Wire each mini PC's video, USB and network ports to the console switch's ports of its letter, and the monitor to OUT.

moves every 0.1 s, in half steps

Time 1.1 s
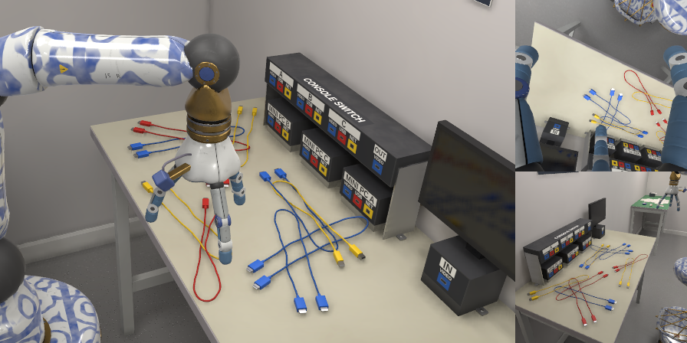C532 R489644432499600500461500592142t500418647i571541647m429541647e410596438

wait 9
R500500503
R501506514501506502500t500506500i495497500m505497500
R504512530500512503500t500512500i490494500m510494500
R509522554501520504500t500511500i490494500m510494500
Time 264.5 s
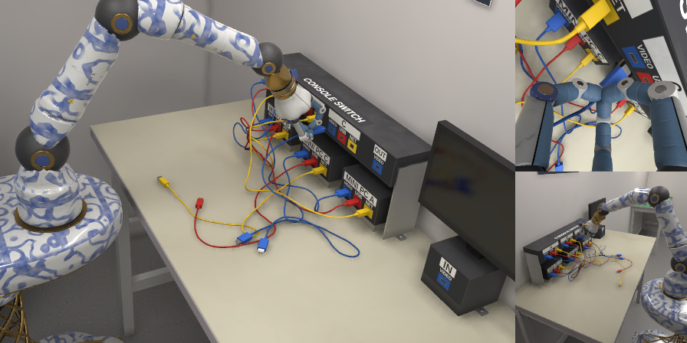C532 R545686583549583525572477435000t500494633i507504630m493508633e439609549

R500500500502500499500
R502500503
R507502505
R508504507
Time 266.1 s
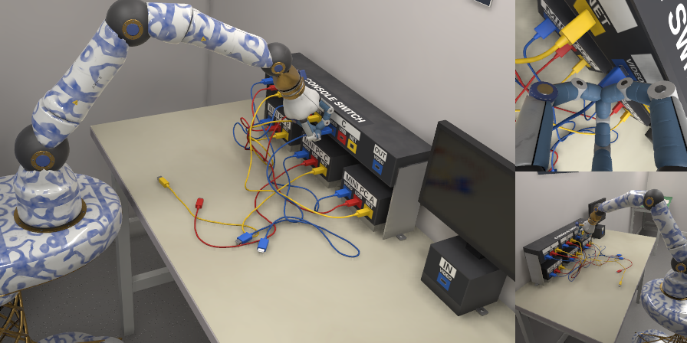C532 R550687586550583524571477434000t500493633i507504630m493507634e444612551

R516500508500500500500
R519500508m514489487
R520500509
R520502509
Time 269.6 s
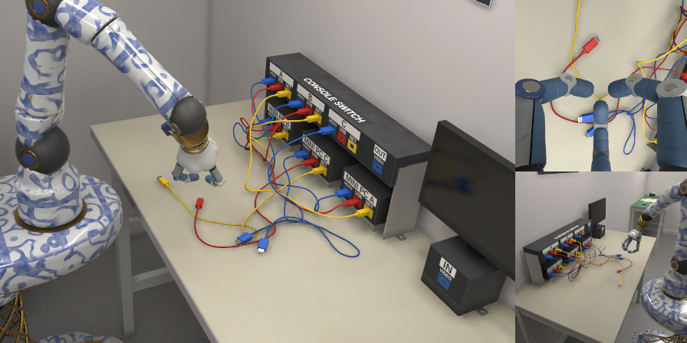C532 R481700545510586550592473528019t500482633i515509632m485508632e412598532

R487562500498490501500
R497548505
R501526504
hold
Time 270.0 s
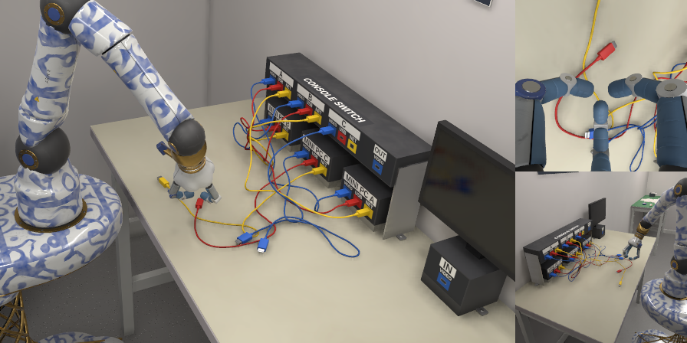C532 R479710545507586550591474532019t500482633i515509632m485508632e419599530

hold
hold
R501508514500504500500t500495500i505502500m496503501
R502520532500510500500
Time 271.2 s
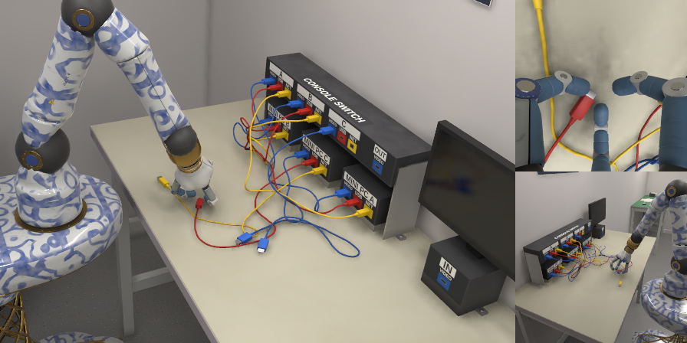C532 R480726568518587546597475509029t500478633i520511633m481511633e427602534

R500518510500502500500
R501516507
R501510504
hold
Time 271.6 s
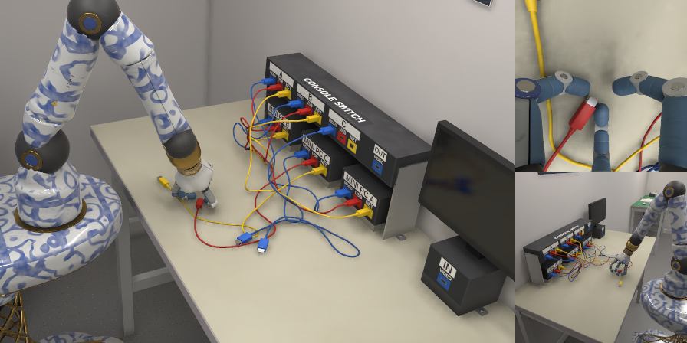C532 R480728569518587546597475508028t500478632i520511633m481512632e430603534

hold
R501502492500492500500
R499502483502486499500t500500501
R499500473502484499500i499500500m500499501
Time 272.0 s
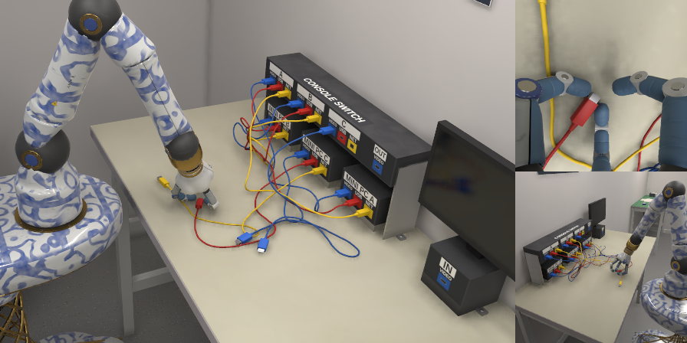C532 R480728568515587548596475514027t500479632i520511633m482511632e430603533

R498500468500484500500
R498500468500482500500t500499501
R496502470500482500500m500499500
R496502470500482500500
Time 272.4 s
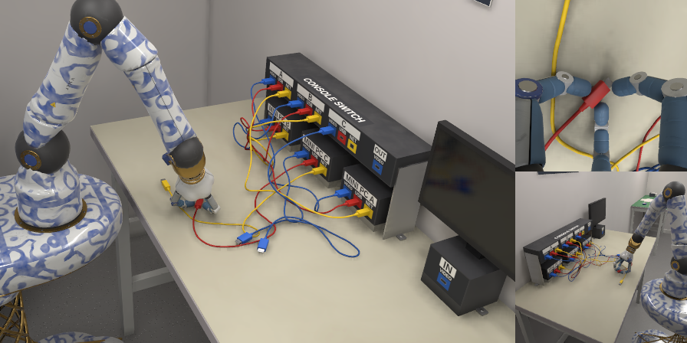C532 R479728562509587549593475526026t500479632i519511633m482511632e432604531

R496502470500484500500
R499502470500484500500t500499501m499500501
R497502474499484498500t500502501i498499500m502498501
R497502487499490498500t500501500i497498499m502498499
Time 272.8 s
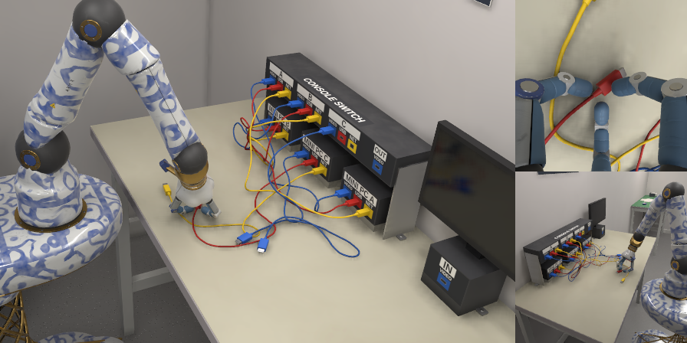C532 R479728557504587550590475535023t500481632i518511633m484510633e433605529

R500502500t500505497i492495495m507495495
R502504506t500508495i487493492m512493492
R502504506t500509495i488493492m512493492
Rt500507497i492495495m508495495
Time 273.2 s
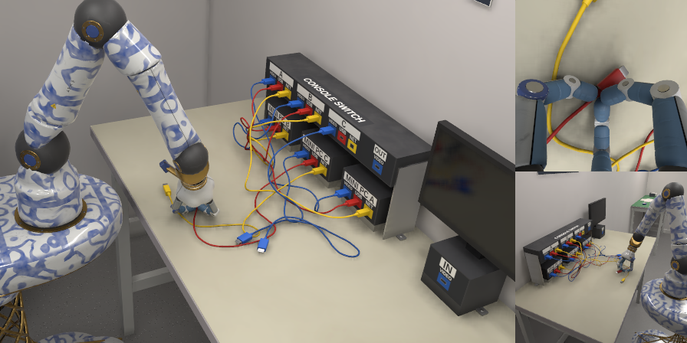C532 R479729557504587550590475536003t500487629i507504626m493505626e434605529

R501502502t500495504i508504507m491504507
R500502500t500493505
hold
Rm494504503
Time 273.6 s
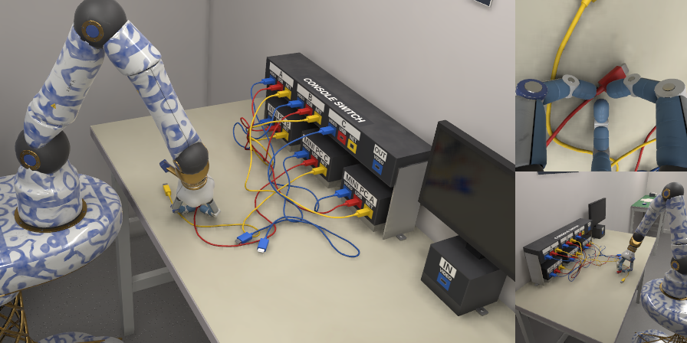C532 R479729558504587550590475536014t500485631i514508632m487508632e434605529

R500500500t500495502m495503502
Rt500495503
Rm496502502
Rt500496503
hold
Rm497501502
R500504500
R500508500t500498502i499500500m498500502
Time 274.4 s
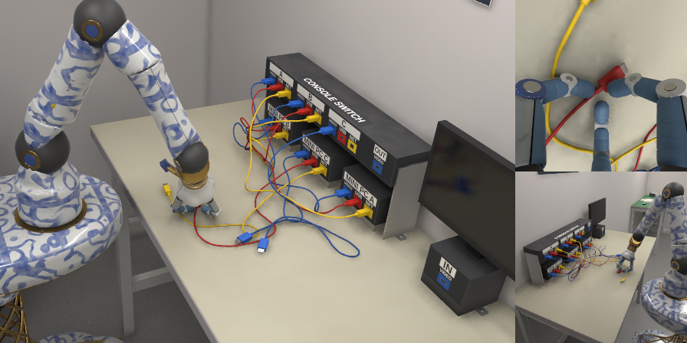C532 R479728558504587550590475536018t500483632i515508633m485509632e434605529

R501510502t500504501i495498500m503497501
hold
R501508502t500504500m504497500
Rt500504500i495497500m504496500
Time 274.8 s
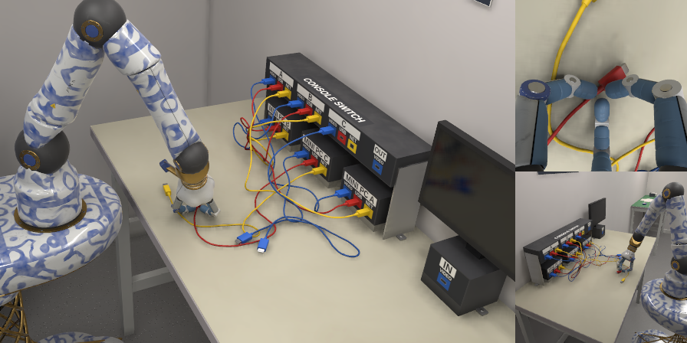C532 R479729557504587549590475536011t500487632i512507633m489508633e434605529

Rt500504500m504497500
Rt500499500m504497500
Rt500499500m504497500
Rm504497500
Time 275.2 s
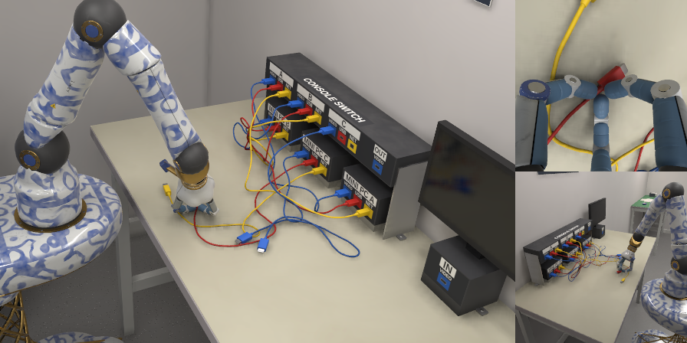C532 R479729558504587550590475536007t500486633i512506633m493504633e434605529

Ri495497500m505497500
Rm505497500
Rm500500499
hold
Rt500503498i495498497m506497495
Rt500507496i491495494m511494492
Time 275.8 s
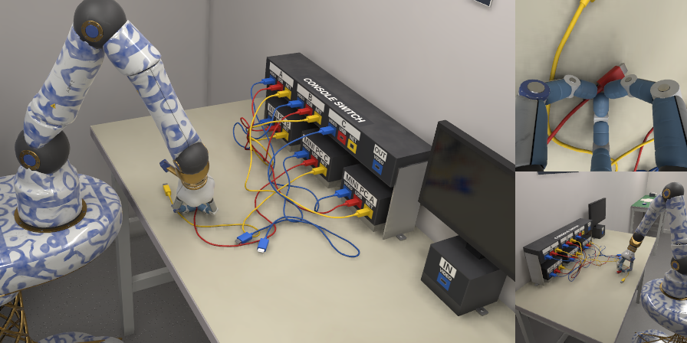C532 R479729558504586550590475536005t500486632i511506632m495503633e434605529

Rt500510494i486493490m515491488
Rt500510493i487493491m515491487
Rt500509494
Rm515491487
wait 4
R503502500
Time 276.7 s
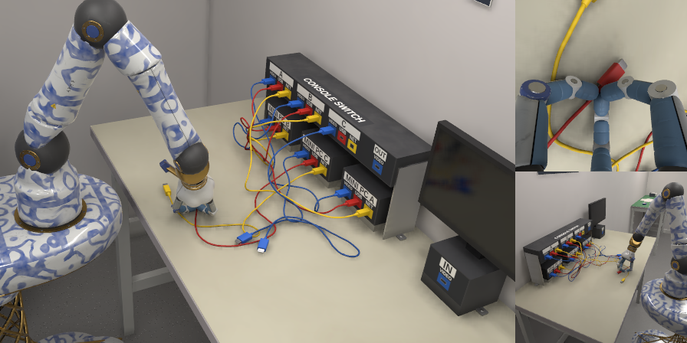C532 R479729558504587550590475536002t500488632i508504630m496503633e434605529

R503498500
R502488499
R499478496t500508495i491496494m513492489
R498466491t500507496i492497495m511493491
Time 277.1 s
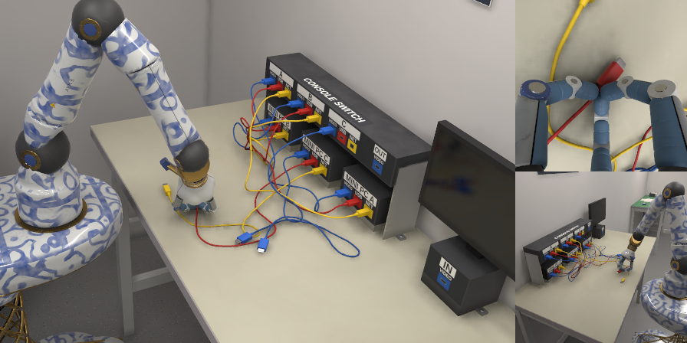C532 R479727557504587550590475536001t500488632i509503631m496503634e432604530

R498456488
R498456488
R498464491i491496494m512492490
R501478494i492496495
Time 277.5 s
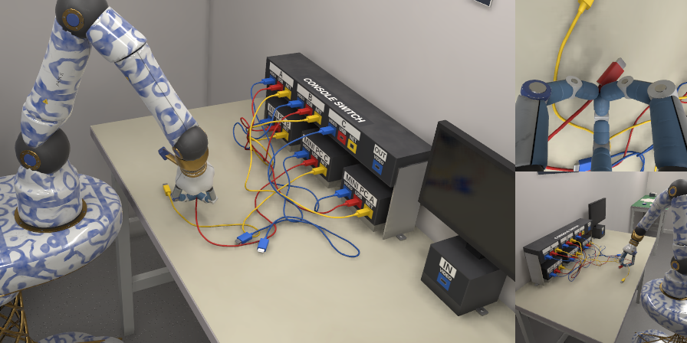C532 R479718555504587550590475536001t500488632i508504631m496503634e425601531

hold
hold
hold
hold
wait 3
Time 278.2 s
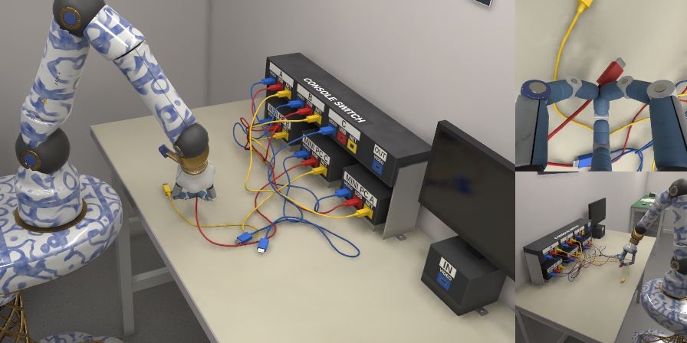C532 R479717555504587550590475536001t500488632i508503631m496503634e424601531

R500484500
R500462500
R498434504
R496414511500502500500
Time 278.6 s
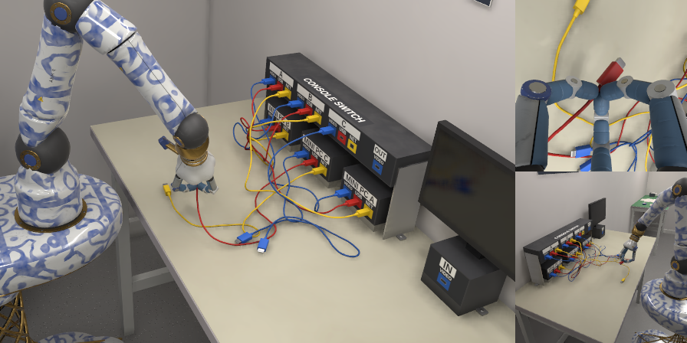C532 R479709555504587550590475536001t500488632i508503631m496503634e418599533

R488410533500506500500t500508495i491496493m513492489
R478418559503508500500t500509494i489495492m514492488
R468432579503512500500t500510493i488495491m515491486
R466444589501514502500m516490486
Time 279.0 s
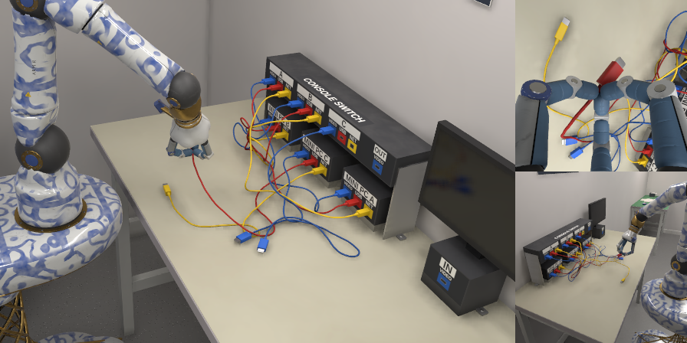C532 R475692566508587549592475530001t500488632i508503631m496503634e400596538

R465450594501516502500
R469450596503518500500t500510493
R484448592503526500500i487494490
R507450583504534499500
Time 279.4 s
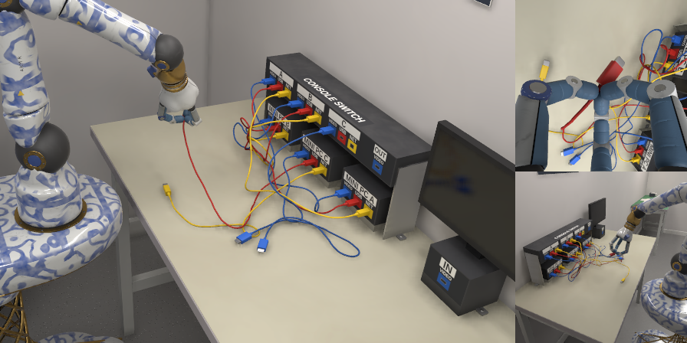C532 R469682585515587547595475516001t500488633i509503632m496503634e386597540

R550464547504544499500
R585484504504548499500
R604498474506546498500
R606506460505542496500
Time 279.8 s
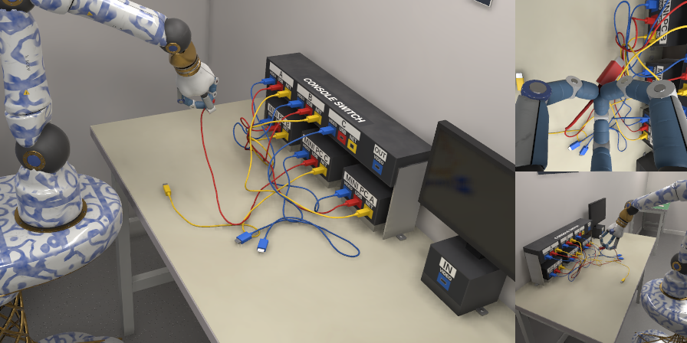C532 R484677589530586542595475485001t500488633i509503632m496503634e392596541

R604510454503540498500
R604510451502540496500
R604510451502540496500
R602510452502540496500
